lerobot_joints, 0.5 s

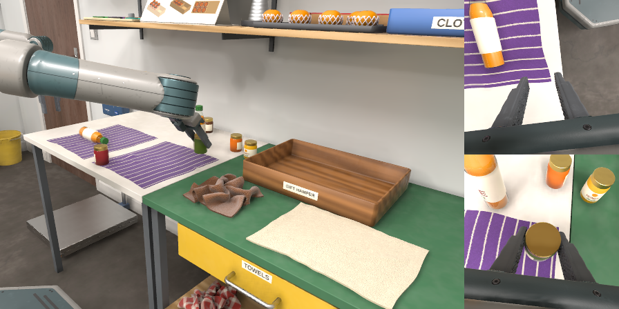R joints 76 48 -93 104 42 -62 -111, 738 -273 76, 61 0 -79, 0 -100 0, 51. L joints 98 67 -102 130 -91 83 -28, 455 334 148, 0 -1 -100, -100 2 0, 45. Torso joints 688. Base. Camera -195 -1180 529, 72 59 -36, 64 -77 3
{"right_j1.pos": 76.3, "right_j2.pos": 47.9, "right_j3.pos": -92.6, "right_j4.pos": 104.1, "right_j5.pos": 42.2, "right_j6.pos": -62.3, "right_j7.pos": -110.7, "right_grip.pos": 40, "left_j1.pos": 97.6, "left_j2.pos": 66.6, "left_j3.pos": -102.2, "left_j4.pos": 129.8, "left_j5.pos": -91.1, "left_j6.pos": 83.5, "left_j7.pos": -28.2, "left_grip.pos": 35, "t1.pos": 688.3, "forward.pos": 0.0, "left.pos": 0.0, "turn_left.pos": 0.0}

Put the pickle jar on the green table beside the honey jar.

{"right_j1.pos": 77.1, "right_j2.pos": 49.4, "right_j3.pos": -92.7, "right_j4.pos": 88.0, "right_j5.pos": 51.3, "right_j6.pos": -50.5, "right_j7.pos": -126.3, "right_grip.pos": 35, "left_j1.pos": 97.6, "left_j2.pos": 66.5, "left_j3.pos": -102.2, "left_j4.pos": 129.8, "left_j5.pos": -91.1, "left_j6.pos": 83.5, "left_j7.pos": -28.2, "left_grip.pos": 35, "t1.pos": 688.4, "forward.pos": -0.1, "left.pos": 0.0, "turn_left.pos": 0.0}
